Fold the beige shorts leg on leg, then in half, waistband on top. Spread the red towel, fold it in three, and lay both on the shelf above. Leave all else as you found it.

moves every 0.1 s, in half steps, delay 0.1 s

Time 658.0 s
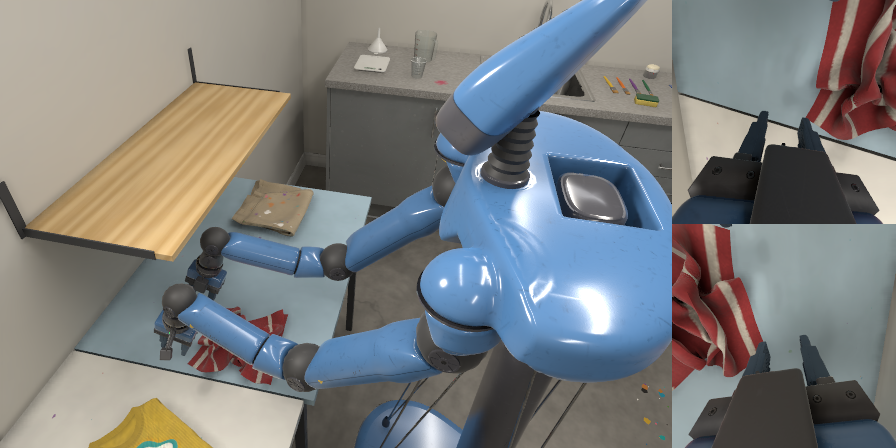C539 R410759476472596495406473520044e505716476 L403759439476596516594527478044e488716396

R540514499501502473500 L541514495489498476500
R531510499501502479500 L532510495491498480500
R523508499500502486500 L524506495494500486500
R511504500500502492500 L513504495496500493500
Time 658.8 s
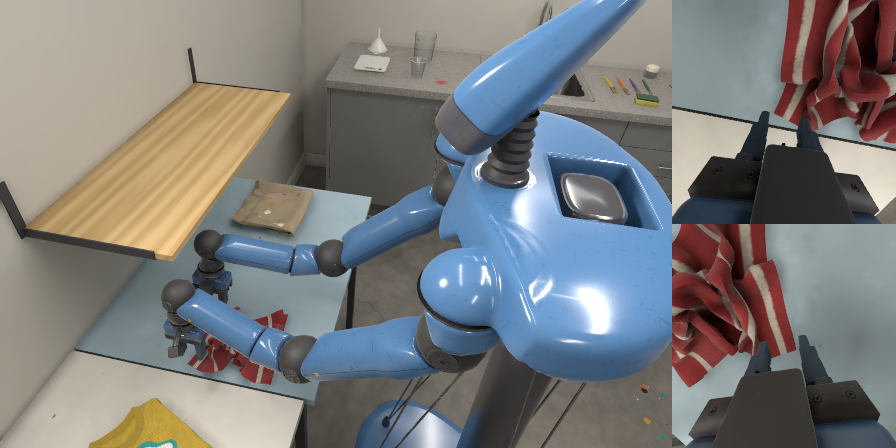C539 R419763476494600496403495522042e503712475 L412763437496600506597505478041e486713399

R509506505501500499500 L509506505499506499500
R512510508503500497500 L513512507497508497500
R514514508504500496500 L514514505496510499500
R514516508503500494500 L514514505496510499500
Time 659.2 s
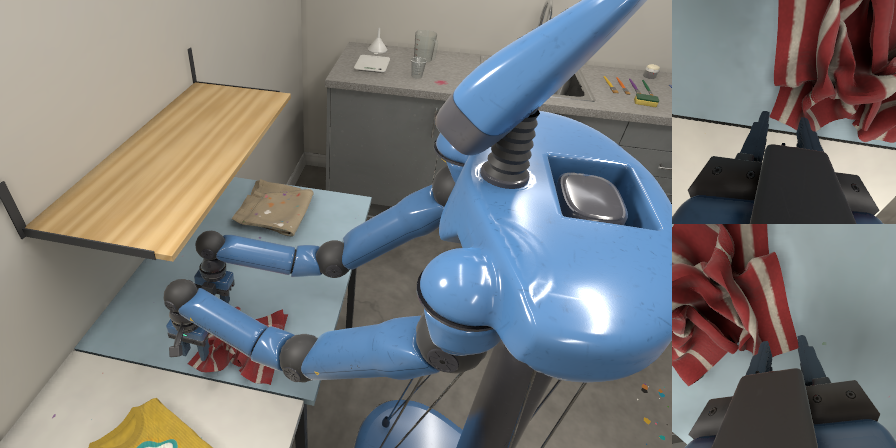C539 R421764477495600498403496522039e503713476 L414765438498600504596503474039e487713399

R513518507503500494497 L513516504494510497500
R509518505 L507518501494510497500
R504518504503500497500 L503518500497508497500
R503518503 L503518500499506499500
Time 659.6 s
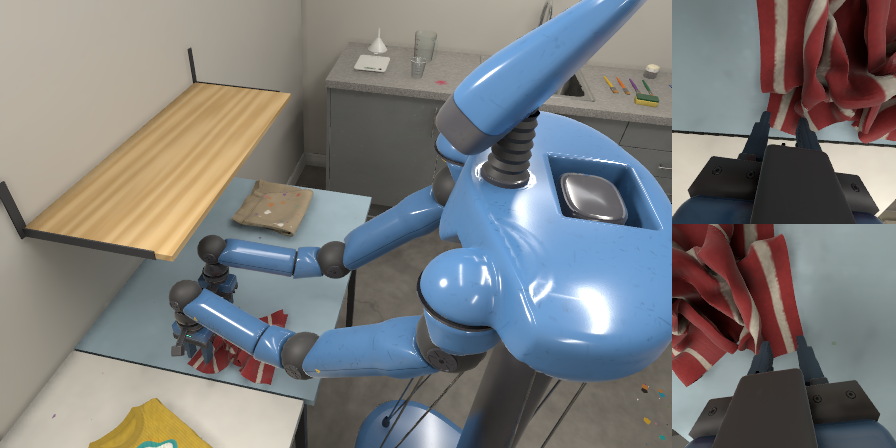C539 R424769479499600499403499522036e504714476 L417769439499600501594501466038e488713401

R501518499 L500518500500502500497
R501516499 L501518501
R500510500 L500512500
R500504500 L500506500
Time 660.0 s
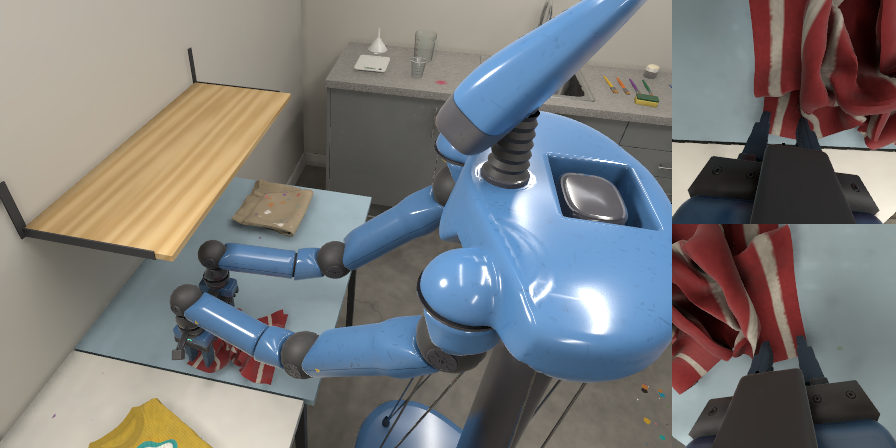C539 R424772479500600500403500522036e504714476 L417772439500600500594500465038e487713401

hold
hold
hold
hold
R500504500500500500494 L500504500500500500494
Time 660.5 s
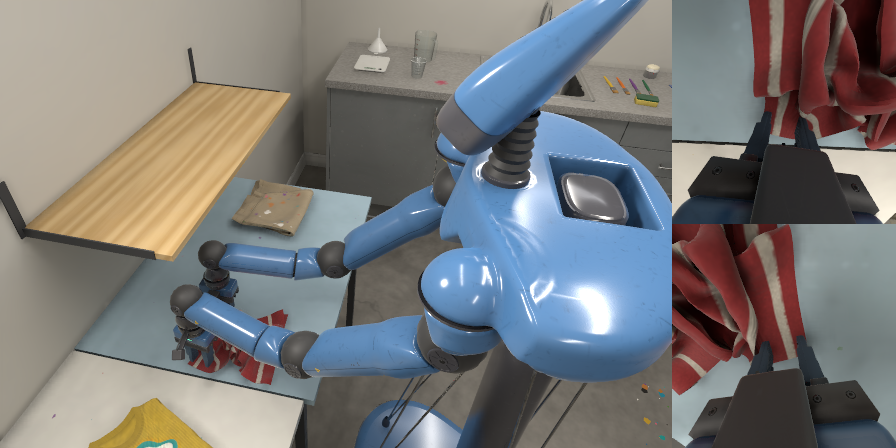C539 R424772479499600500403499522036e504714476 L417772439500600500594500465036e487713401

hold
hold
hold
hold
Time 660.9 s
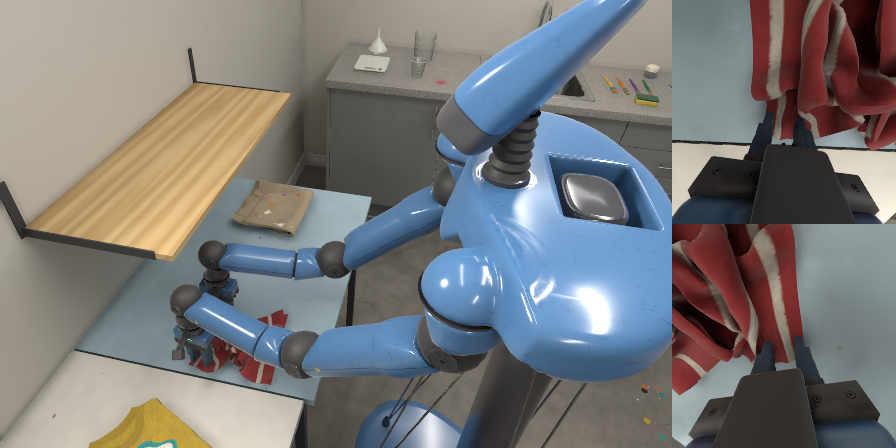C539 R424772479499600500403499522030e504714476 L417772439500600500594500465030e487713401

hold
R499502501500500500494 L500504500500500500494
hold
hold
hold
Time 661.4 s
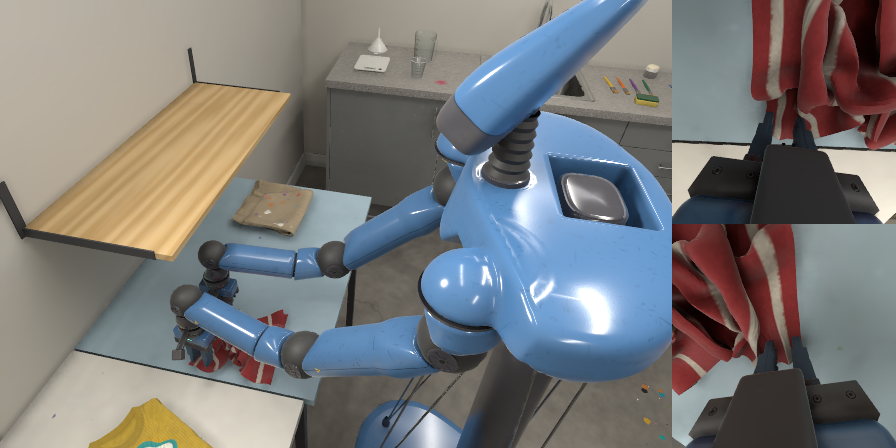C539 R424772479500600500403499522024e504714476 L417772439500600500594500465030e487713401

hold
hold
R500504500500500500494 L500504500500500500494
hold
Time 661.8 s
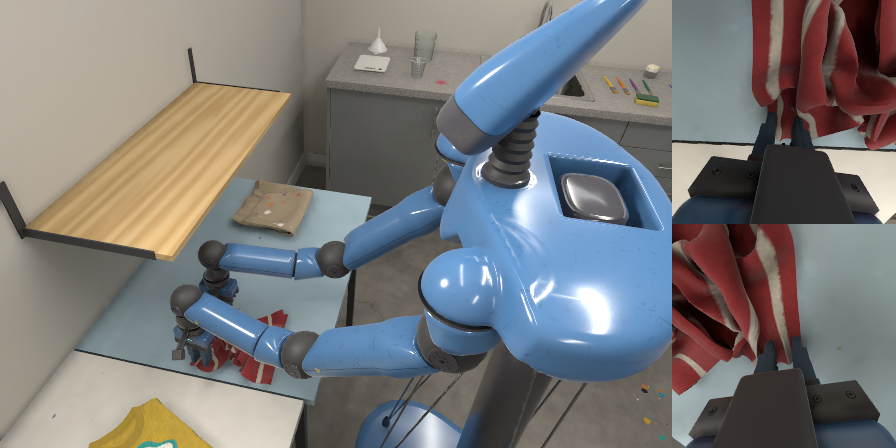C539 R424772479499600500403499522024e504714476 L417772439500600501594500465019e487713401

L500504500500500500497
hold
R500502500499500499494 L500504500500500500496
hold
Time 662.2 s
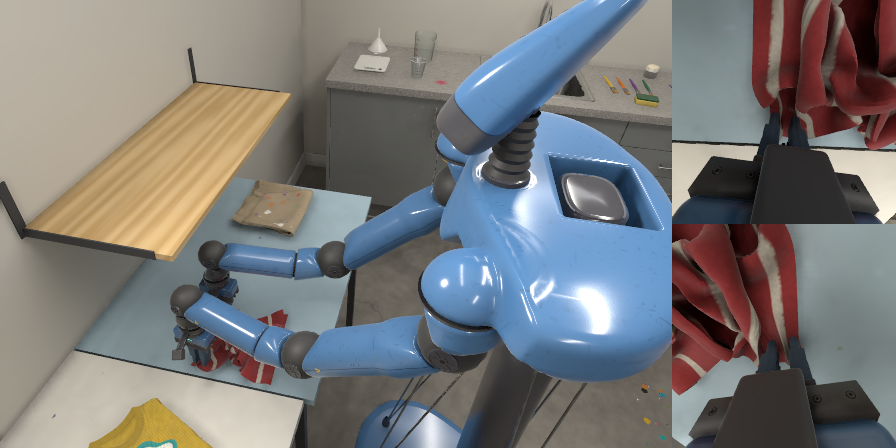C539 R424772479500600500403500522013e504714476 L417772439500600501593500464013e487713401

hold
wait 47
R500504500500500500496 L500504500499500499495
hold
R500502500500500500496
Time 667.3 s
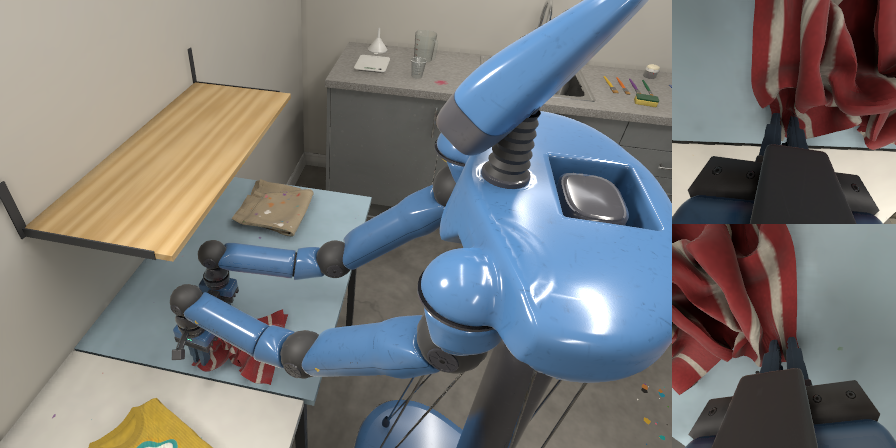C539 R424772479500600500403500522012e504714476 L417772439500600500593500464012e487712401

R500502500500500500504
hold
hold
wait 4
R500504500500500500490
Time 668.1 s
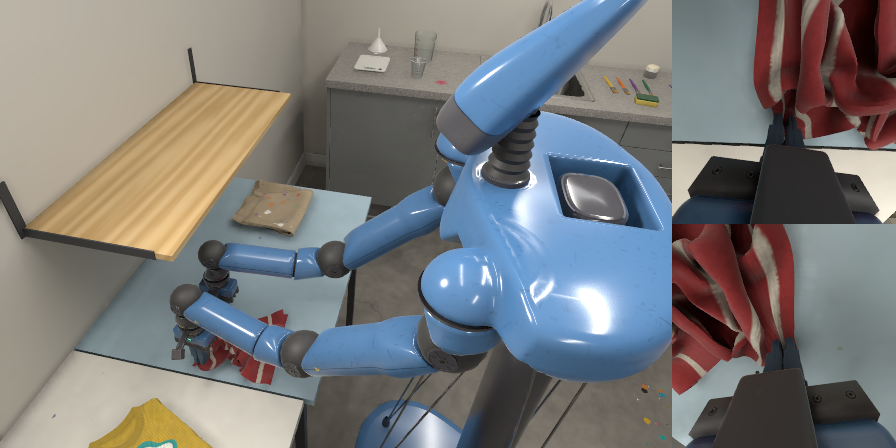C539 R424772479500600500403500522006e504714476 L417772439500600500593500464007e487712401

hold
hold
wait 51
R500494500502500504500 L501496499502496507500
R503482500503500511500 L504484498505492513500
